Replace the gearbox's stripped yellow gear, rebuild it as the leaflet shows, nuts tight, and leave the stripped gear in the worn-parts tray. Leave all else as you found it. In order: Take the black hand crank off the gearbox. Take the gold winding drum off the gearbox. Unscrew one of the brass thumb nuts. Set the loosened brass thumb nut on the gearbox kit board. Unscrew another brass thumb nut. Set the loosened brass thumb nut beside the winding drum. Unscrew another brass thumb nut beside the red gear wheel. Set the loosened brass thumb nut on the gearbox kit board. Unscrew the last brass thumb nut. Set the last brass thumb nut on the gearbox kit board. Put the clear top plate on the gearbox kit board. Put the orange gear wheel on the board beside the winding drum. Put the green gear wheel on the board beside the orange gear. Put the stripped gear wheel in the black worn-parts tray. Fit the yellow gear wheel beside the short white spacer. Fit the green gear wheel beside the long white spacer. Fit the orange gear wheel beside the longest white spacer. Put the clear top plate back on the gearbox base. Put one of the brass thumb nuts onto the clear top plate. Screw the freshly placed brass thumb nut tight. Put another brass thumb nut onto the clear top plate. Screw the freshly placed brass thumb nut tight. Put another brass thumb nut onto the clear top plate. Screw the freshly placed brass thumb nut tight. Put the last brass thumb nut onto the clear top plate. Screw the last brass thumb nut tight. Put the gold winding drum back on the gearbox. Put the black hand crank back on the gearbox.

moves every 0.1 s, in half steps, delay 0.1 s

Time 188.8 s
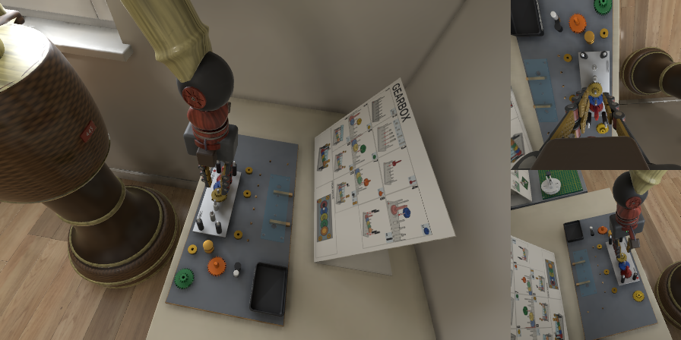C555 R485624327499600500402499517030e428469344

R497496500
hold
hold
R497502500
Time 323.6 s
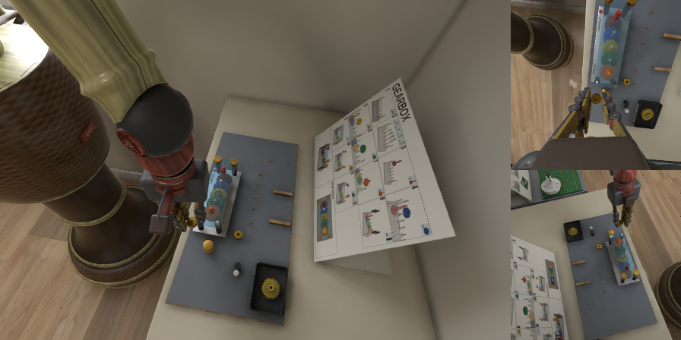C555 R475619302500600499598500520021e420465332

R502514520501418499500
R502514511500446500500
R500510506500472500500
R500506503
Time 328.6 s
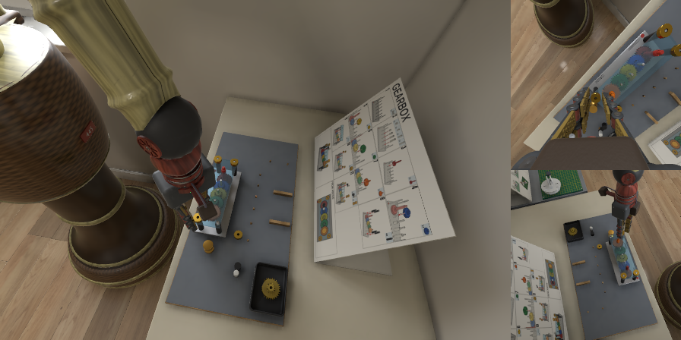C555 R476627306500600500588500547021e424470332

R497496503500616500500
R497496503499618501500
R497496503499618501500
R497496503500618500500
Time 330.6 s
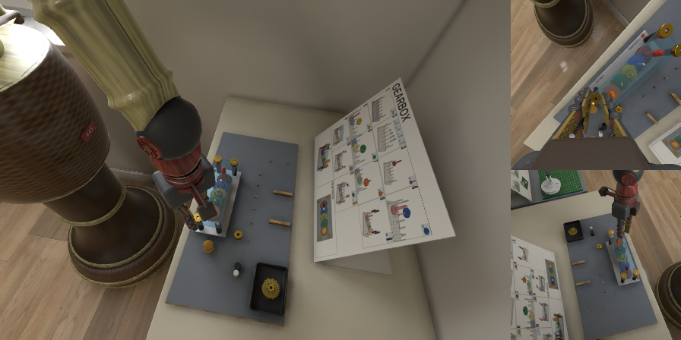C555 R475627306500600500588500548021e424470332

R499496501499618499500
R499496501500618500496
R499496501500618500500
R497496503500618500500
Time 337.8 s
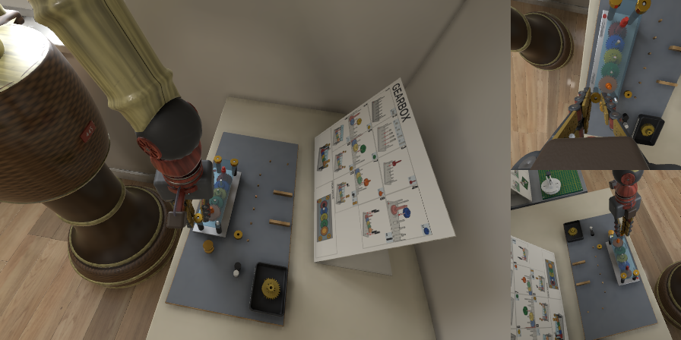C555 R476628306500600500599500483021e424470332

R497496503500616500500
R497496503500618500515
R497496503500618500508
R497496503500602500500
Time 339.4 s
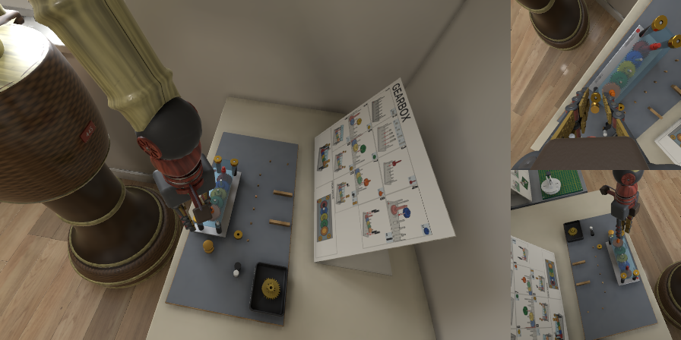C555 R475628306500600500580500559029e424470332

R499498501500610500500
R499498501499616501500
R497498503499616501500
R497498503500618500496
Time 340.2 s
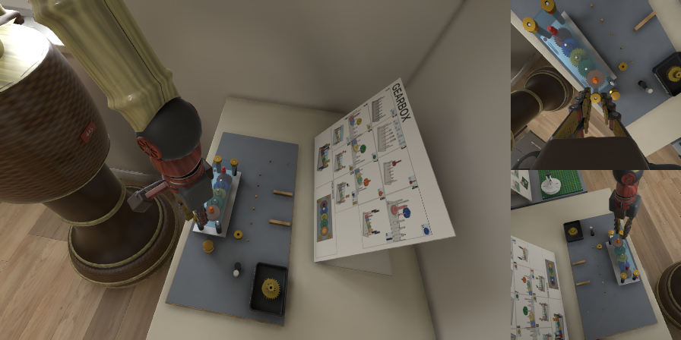C555 R476628306500600500549500413021e424470332

R497498503500520500500
R499496501501432499500
R499494501501390499500
R499496501500382500500
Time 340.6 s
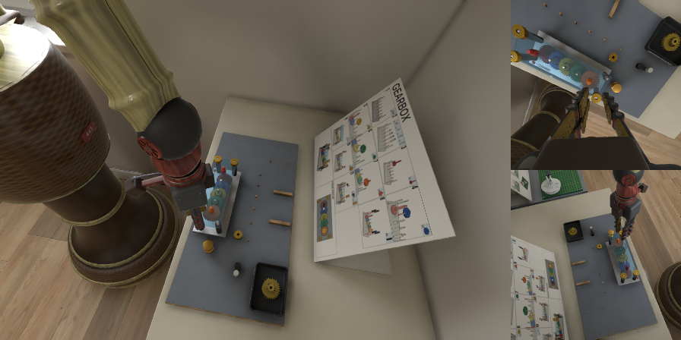C555 R475628306500600500554500416029e424470332

R499496501500382500500
R500496503500382500500
R499496501499382499500
R499496501501384499489
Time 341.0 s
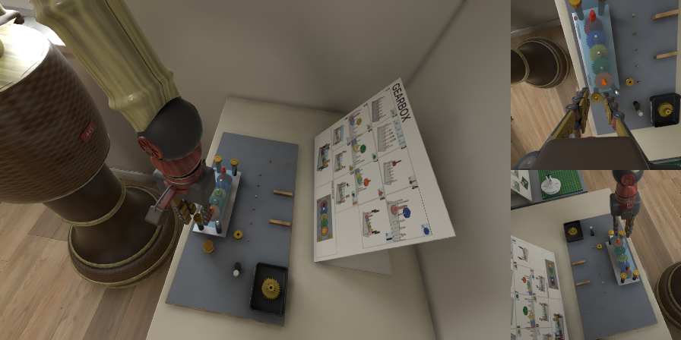C555 R476628306500600500599500489029e424470332

R497496503501384499500
R499496501500398500500
R499498501500480500500
R499498501500570500500
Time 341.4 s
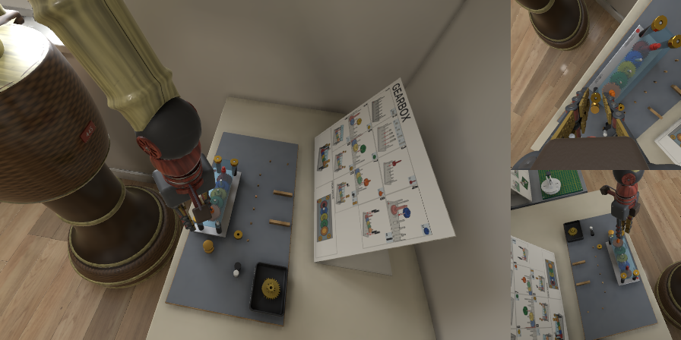C555 R475628306500600500580500560026e424470332

R497496503500610500500
R497496503500618500500
R497496503499618501500
R497496503499616501496
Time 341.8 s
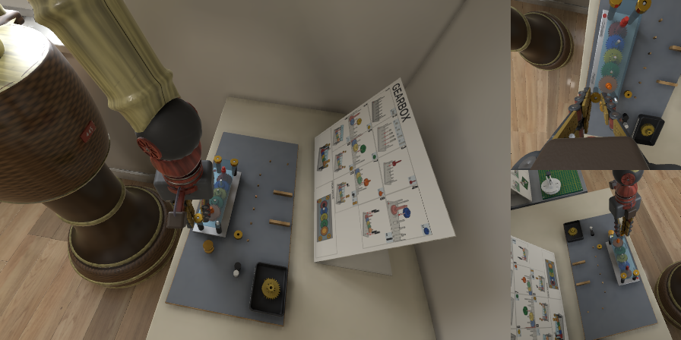C555 R476628306500600500599500483021e424470332

R497496503500616500500
R497496503500618500515
R497496503500618500508
R497496503500602500500
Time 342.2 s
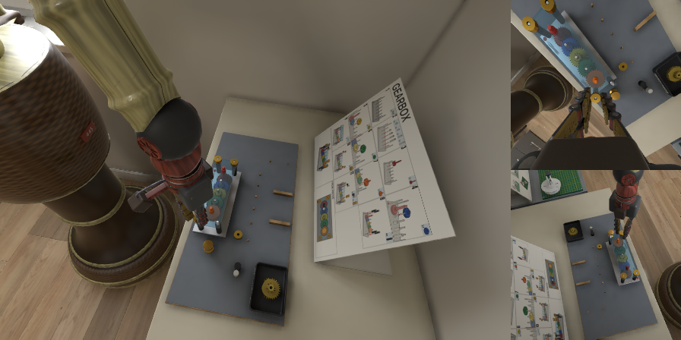C555 R476628306500600500550500413021e424470332

R497496503500520500500
R498496504500430500500
R498496504500390500500
R499496501500382500500
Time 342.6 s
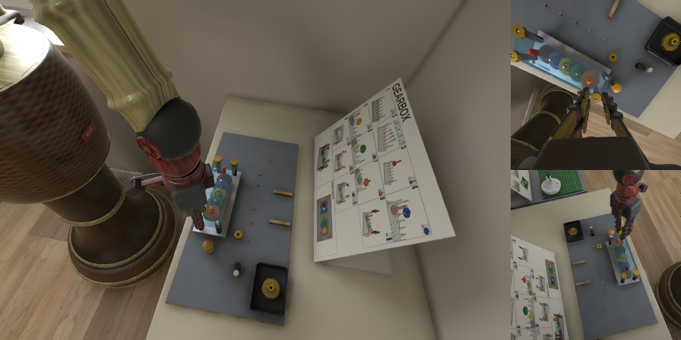C555 R475628306500600500554500416029e424470332

R500498500500382500500
R499498501500384500500
R499496501501384499500
R499496501501382499489
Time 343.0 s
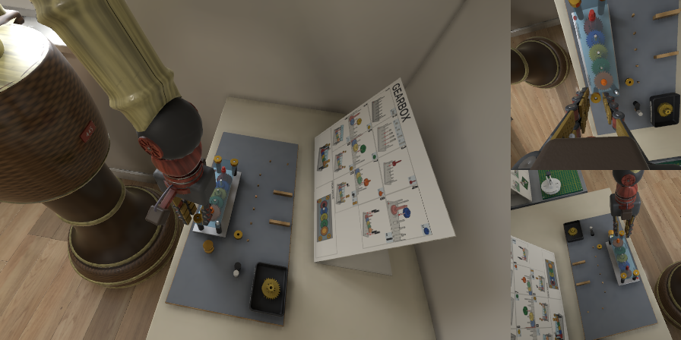C555 R475628306500600500599500489029e424470332

R499496501500382500500
R497496503500390500500
R497496503500432500500
R499496501
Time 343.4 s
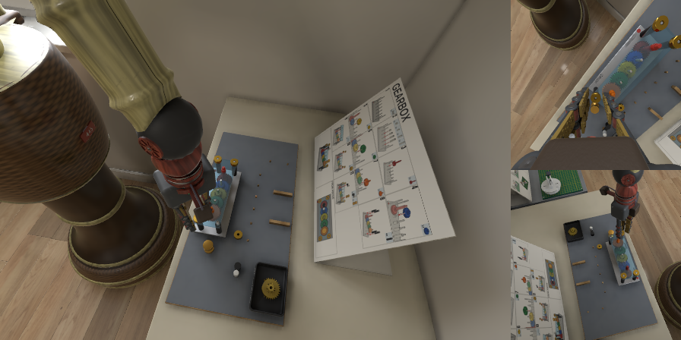C555 R475628306500600500576500565029e424470332

hold
hold
hold
hold
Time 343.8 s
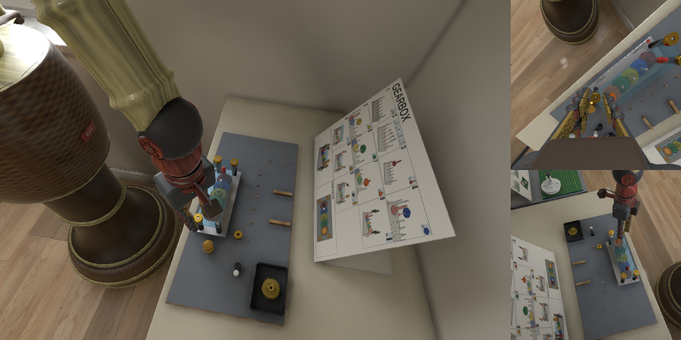C555 R475628306500600500574500568023e424470332

hold
R497496503500548500500
R497496503499598499496
R497496503499616499500
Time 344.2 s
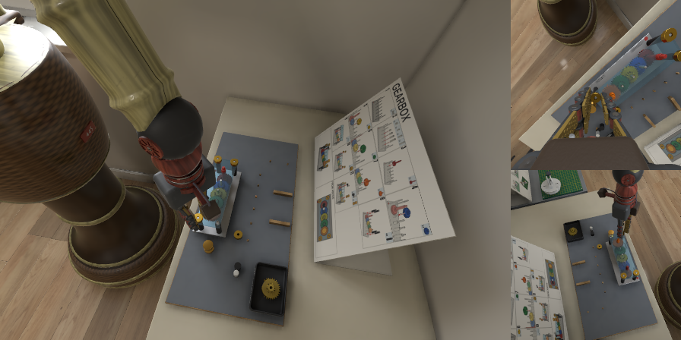C555 R476628306500600500588500547021e424470332

R497496503500616500500
R497496503501616501500
R497496503500618500500
R497496503500618500500
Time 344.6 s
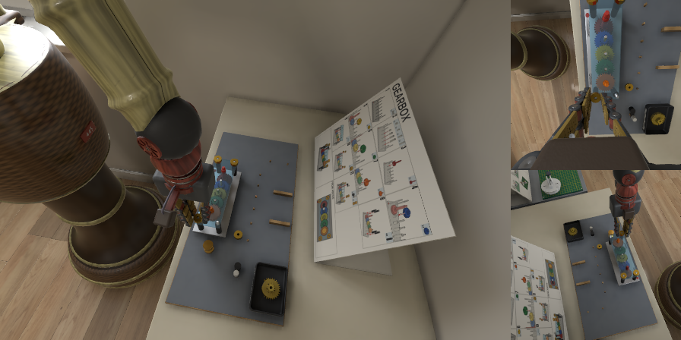C555 R476628306500600500593500462021e424470332

R497496503500616500514
R497496503500616500508
R497496503500602500500
R498496504501520501500
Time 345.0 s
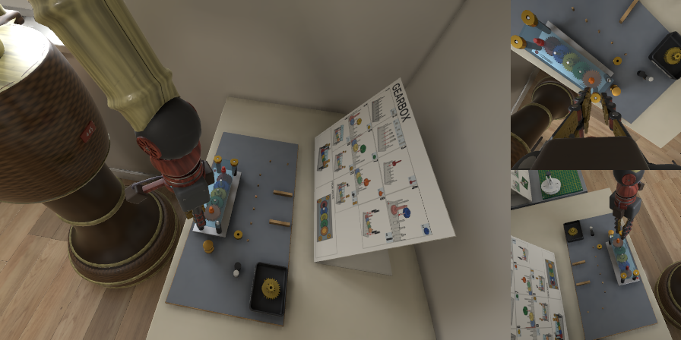C555 R476628306500600500531499405021e424470332

R498496504501430501500
R499498501500390500500
R499498501500384500500
R499496501501382499500
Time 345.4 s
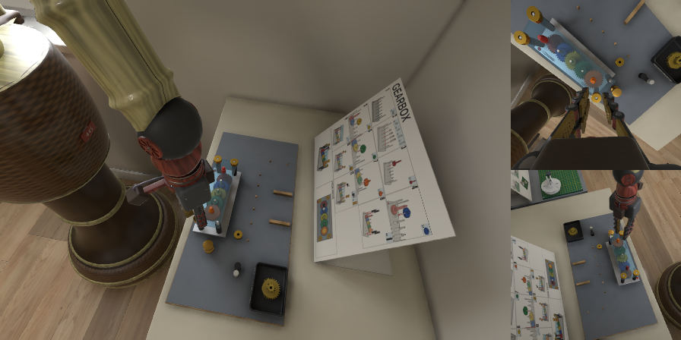C555 R475628306500600500571500430029e424471332

R499496501501382499500
R499496501499382499500
R499496501499382499489
R497496503500384500500
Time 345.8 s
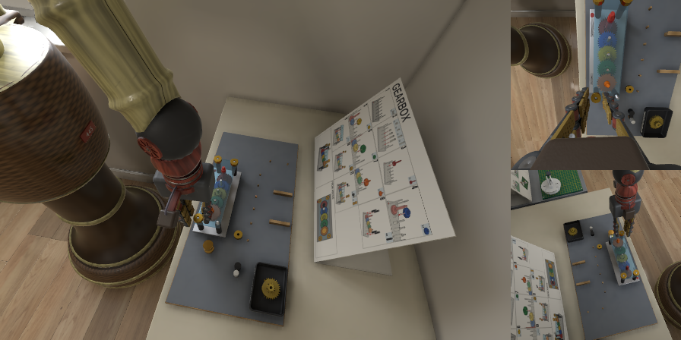C555 R475628306500600500599500512029e424470332

R499498501500400500500
R499498501500480500500
R499496501500568500500
R499496501500610500500
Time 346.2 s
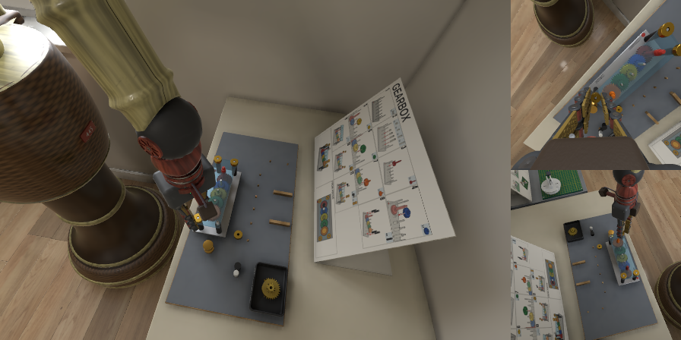C555 R475628306500600500588500548021e424471332

R497496503500618500493
R497496503500618500500
R497496503500618500500
R497496503500618500500
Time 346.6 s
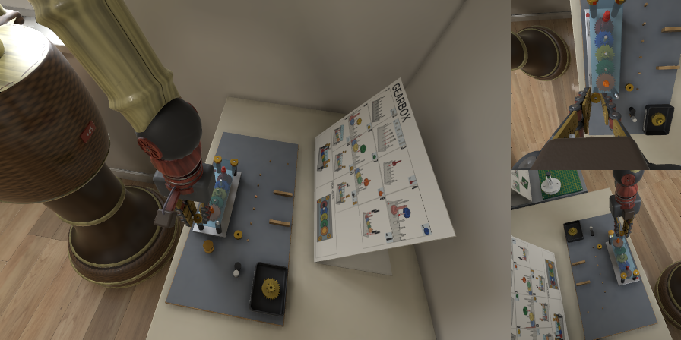C555 R476628306500600500593500462020e424470332

R497496503499618501514
R497496503499618501508
R497496503500600500500
R497496503501518499500
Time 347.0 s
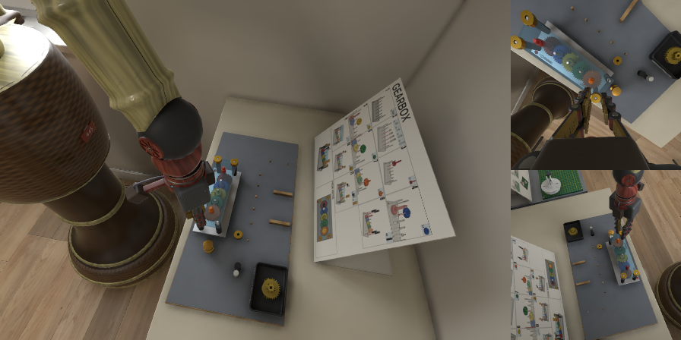C555 R476628306500600500531500405020e424471332

R497496503500432500500
R499496501500390500500
R500496503500382500500
R500496503500382500500
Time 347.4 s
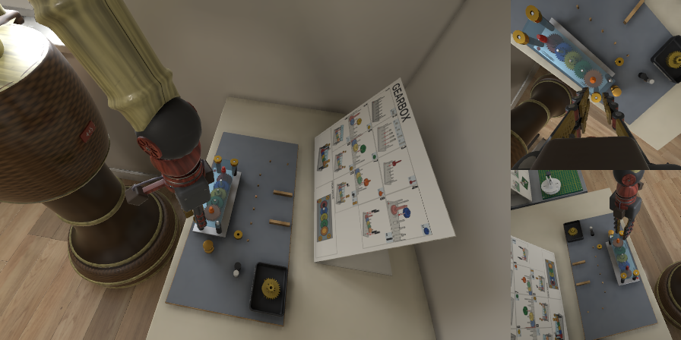C555 R475628306500600500571500430028e424471332

R499496501500382500500
R499496501501384499500
R499498501501384499487
R499498501500382500500
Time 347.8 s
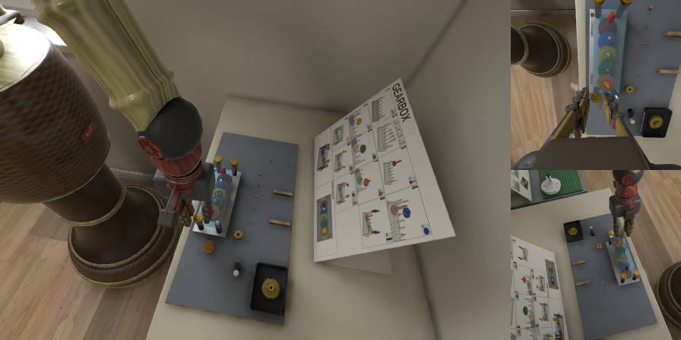C555 R476628306500600500599500511028e424471332

R497496503500398500500
R497496503500482500500
R499496501500570500500
R497496503500610500500
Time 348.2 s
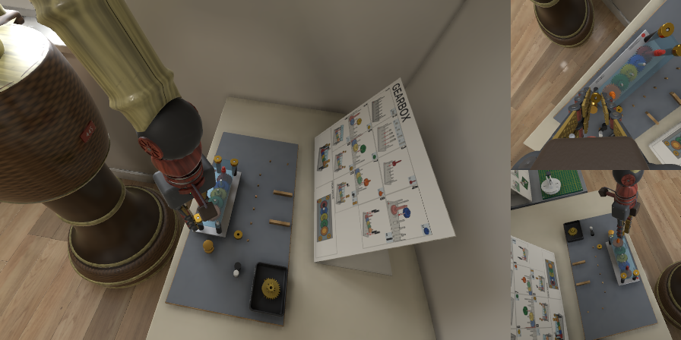C555 R475628306500600500588500547021e424471332

R497496503499618499500
R497496503499618501493
R497496503500618500504
R497496503500616500500
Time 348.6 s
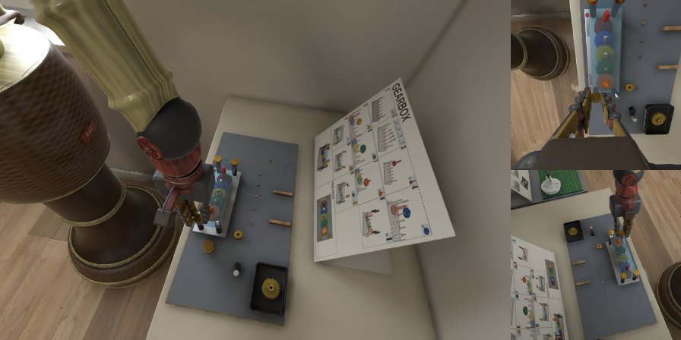C555 R476628306500600500593500462020e424470332

R497496503500616500515
R497496503500618500508
R497496503500602500500
R500496503500520500500
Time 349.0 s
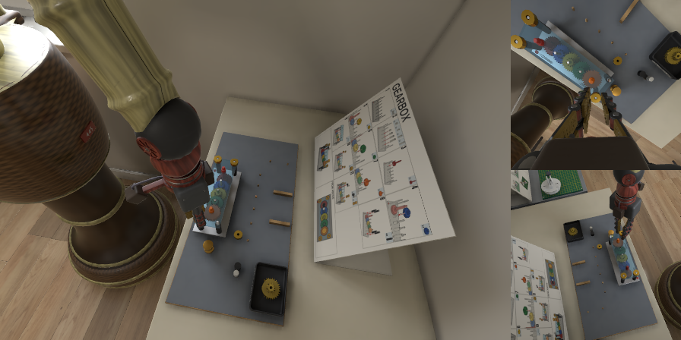C555 R475628306500600500531500405028e424470332

R500496503500430500500
R499496501500390500500
R499496501500382500500
R499498501500382500500
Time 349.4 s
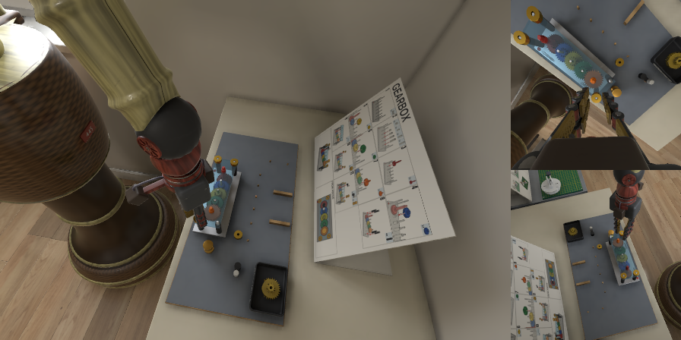C555 R475628306500600500571500430028e424470332

R499498501500382500500
R499496501500384500500
R499496501500384500487
R497496503500382500500
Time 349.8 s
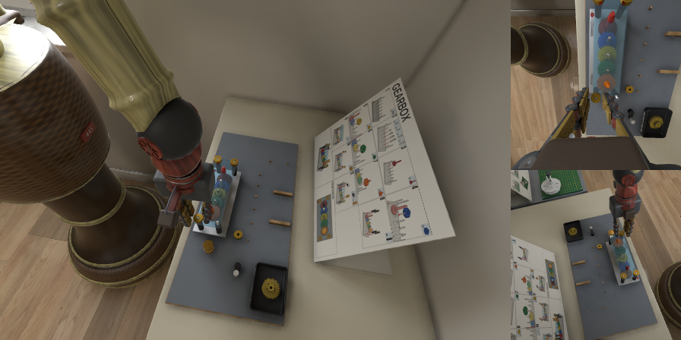C555 R476628306500600500599500511028e424471332

R497496503501398499500
R499496501501482499500
R499496501500570500500
R499496501499610501500
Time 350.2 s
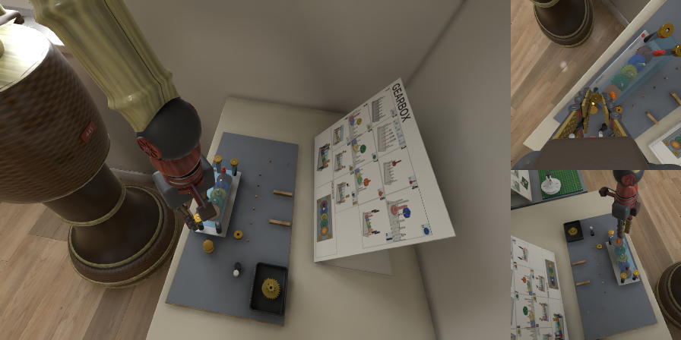C555 R475628306500600500588500547021e424471332

R497498503499618501492
R497498503500618500500
R497498503500618500504
R497496503500618500500
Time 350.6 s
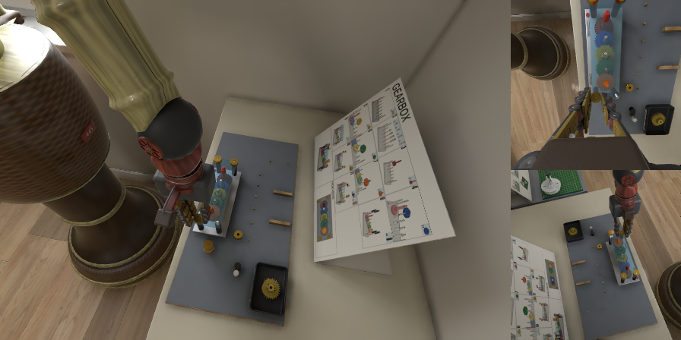C555 R476628306500600500593500463020e424471332

R498496504499610501500
R498496504500570500500
R497496503500526500500
hold
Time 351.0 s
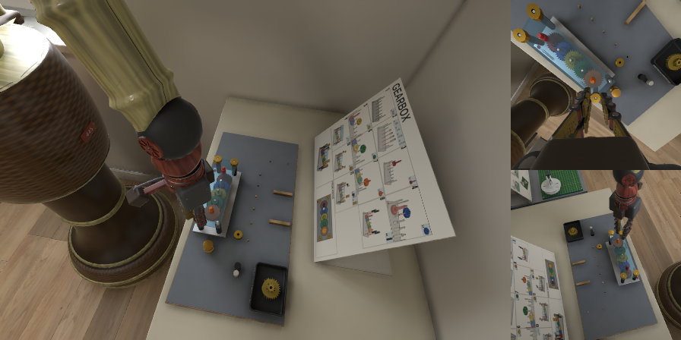C555 R475628306500600500553500415020e424470332

hold
hold
hold
R498496504500500500515
R498496504500500500508
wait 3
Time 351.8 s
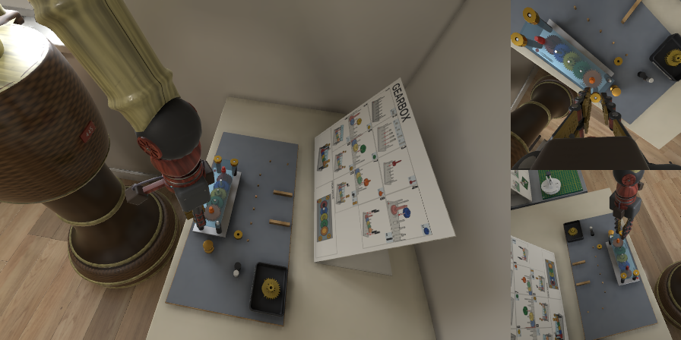C555 R475628306500600500552500415023e424470332

hold
hold
hold
hold
hold
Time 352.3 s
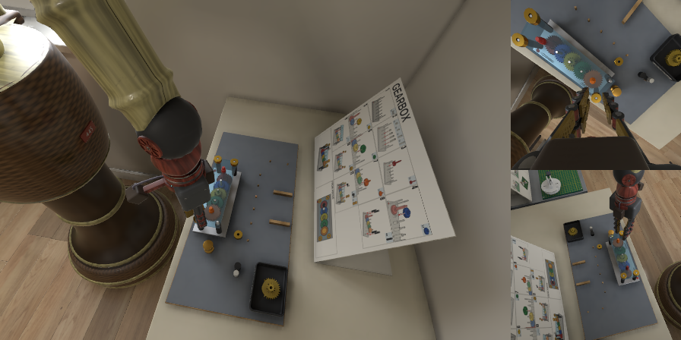C555 R475628306500600500552500415028e424470332

R499486501
R499474501
R499458501
R501450501500504500500
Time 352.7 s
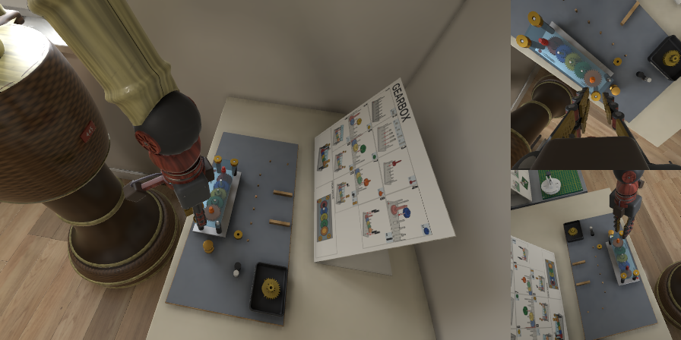C555 R475623306500600500552500415028e422467333

R513460499500518500500
R531478496500536500500
R556494490501554501500
R574504487501564501500
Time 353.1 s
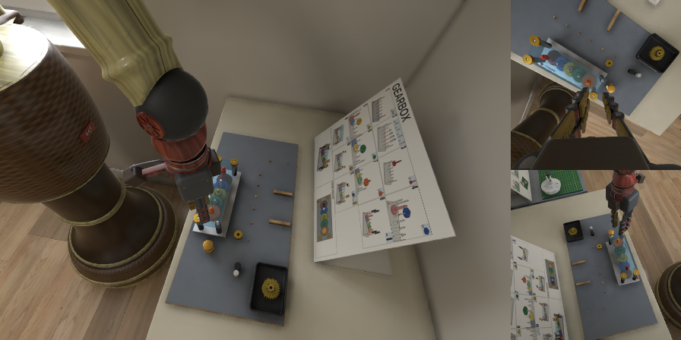C555 R482618305500600500529500404028e424467334

R580520487500568500500
R569534490499566499500
R546550494499550499500
R524558497499532499500
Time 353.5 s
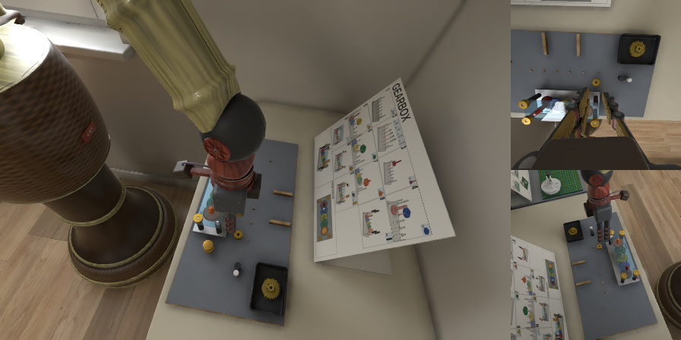C555 R498626302499600500483500401028e433478332

R507558499
R500550500500504497500
R497534503
R497518503
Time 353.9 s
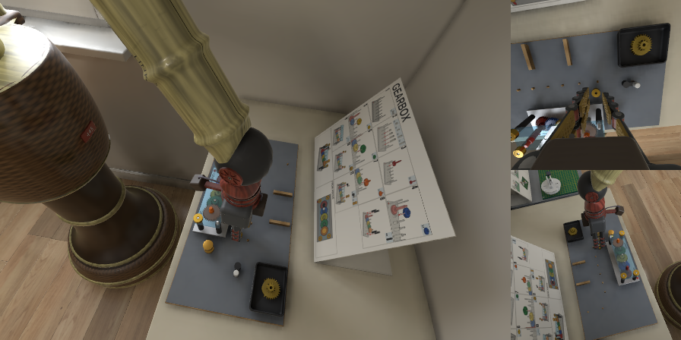C555 R499637302499600501476500403028e438487330

R499506501
hold
hold
hold
R497500503
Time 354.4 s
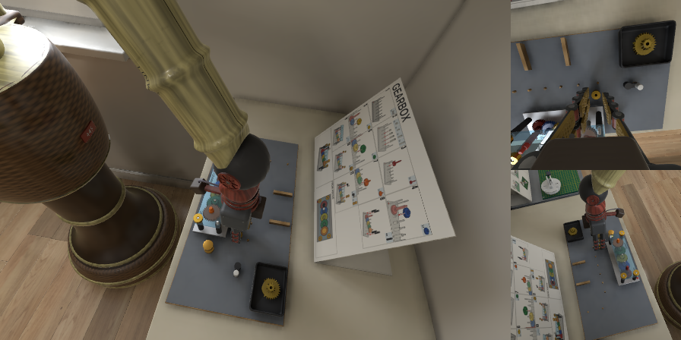C555 R499639302500600500476500403028e438488330

R496506501
R497514500
R499518501
R499516501
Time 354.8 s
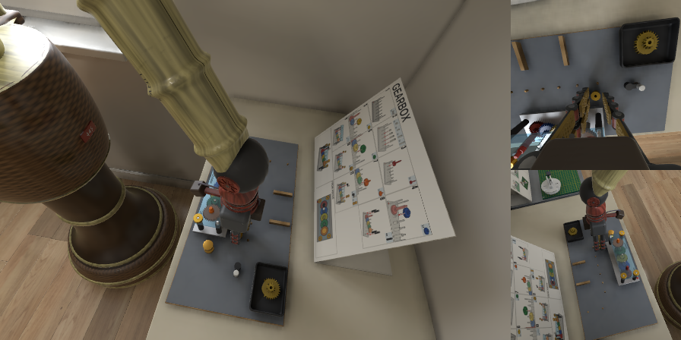C555 R499642302500600500476500403028e439491329

R497510503499500499486
hold
hold
hold
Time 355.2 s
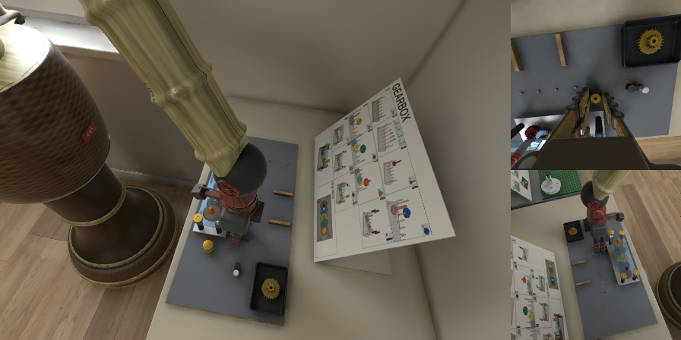C555 R499644302500600500476500403028e439492329

hold
hold
hold
hold
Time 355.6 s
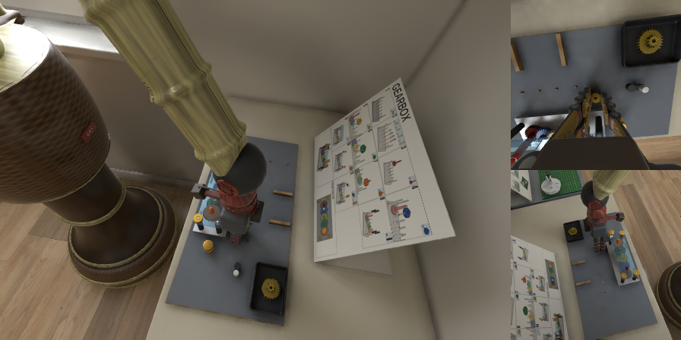C555 R499644302500600500476500403020e439492329

R499498501500500500493
hold
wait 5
R499488501
R499476501
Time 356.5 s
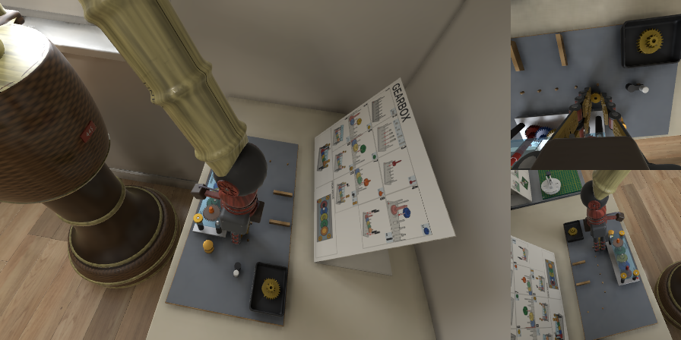C555 R499643302500600500476500403020e439491329

R499456501
R497442503
R497432503
R493432504500504503500
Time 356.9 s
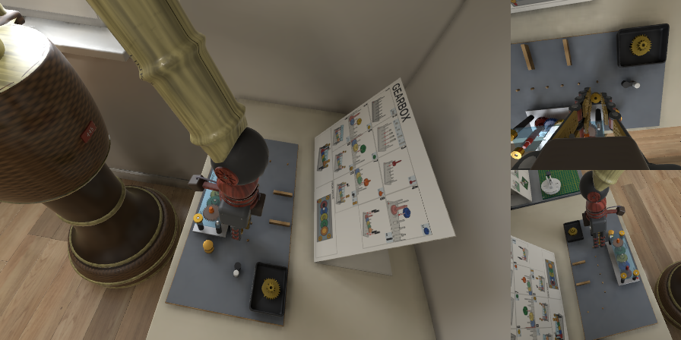C555 R499632302501600500476500403020e435483331

R481436503500512503500
R467446508500520500500
R453466510500526500500
R448484511501530501500
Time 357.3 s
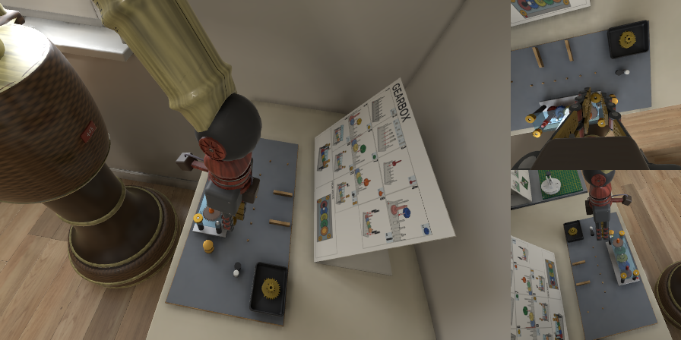C555 R492621303501600499463500407020e429473333

R460500509501524501500
R480506505500514500500
R491506502
R497502503
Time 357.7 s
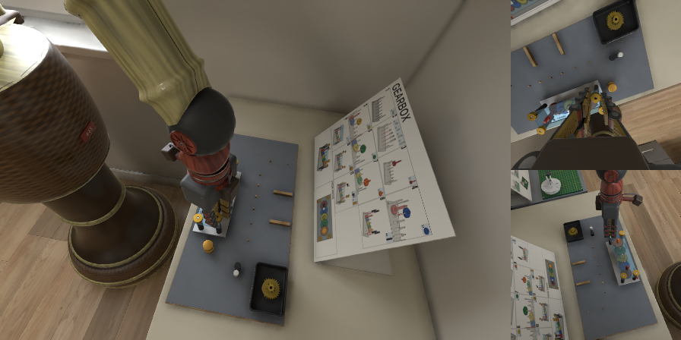C555 R487623304500600500452500412020e427471332

hold
hold
hold
hold
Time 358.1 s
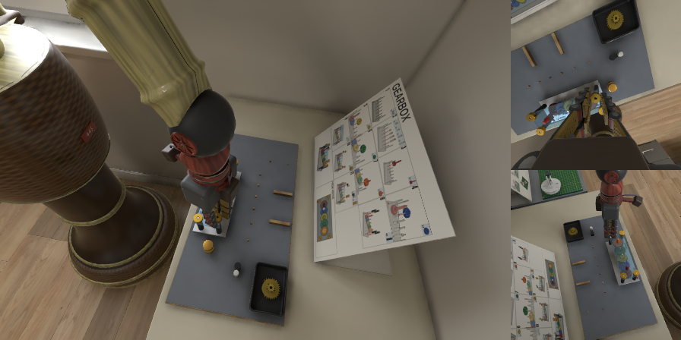C555 R487623304500600500452500412020e427471333

R499498501
hold
hold
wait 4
R499498501
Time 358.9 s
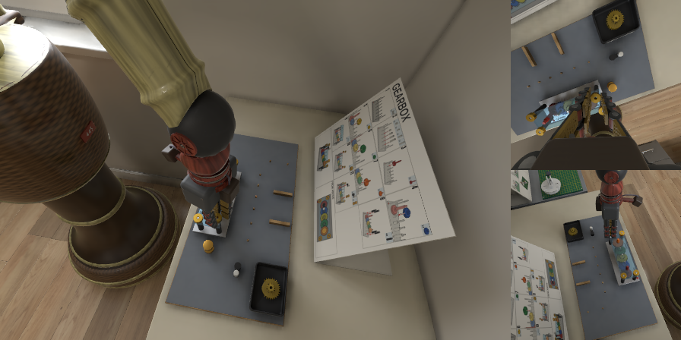C555 R487623304500600500452500412020e427472332

R499502499
R499506499
R497508500
R497508503
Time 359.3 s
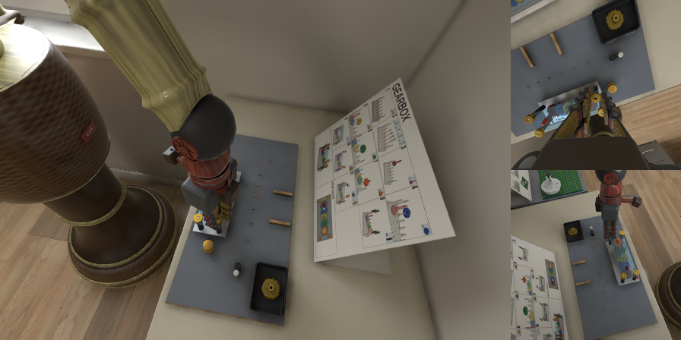C555 R487625304500600500452500412020e428473332

R497506503
R499506501
R499506501
R499504501
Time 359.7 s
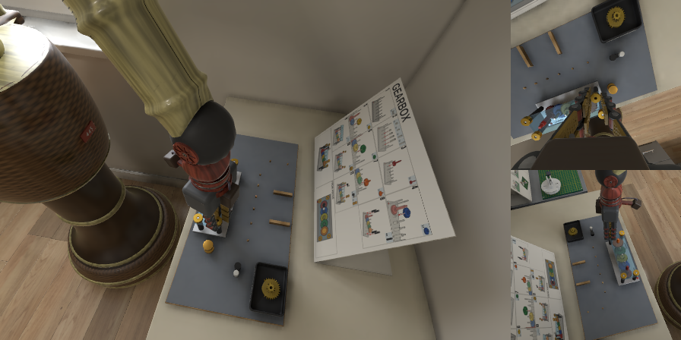C555 R487627304500600500452500412020e429474331

R499496501
hold
hold
hold
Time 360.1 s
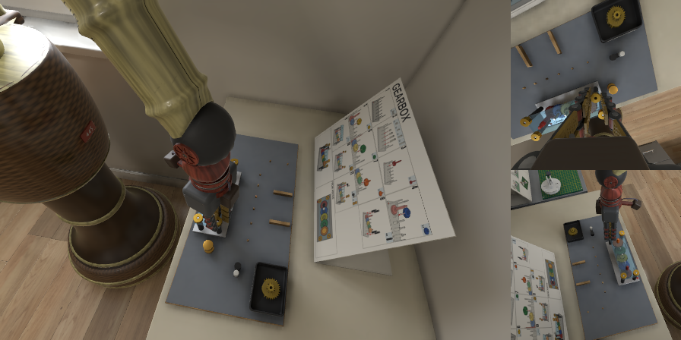C555 R487627304500600500452500412020e429474332

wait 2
R499496501500550500507
R499496501500600500500
R499496501500616500500
R499496501499618501500
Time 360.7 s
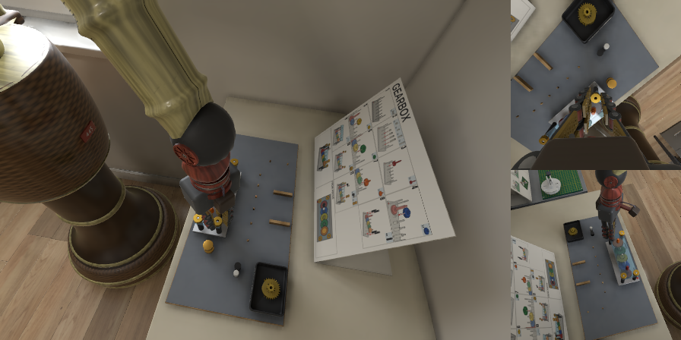C555 R487627304500600500412500453020e429474331

R499496501499618501500
R499496501499618499500
R499496501499620499500
R500496503500620500500
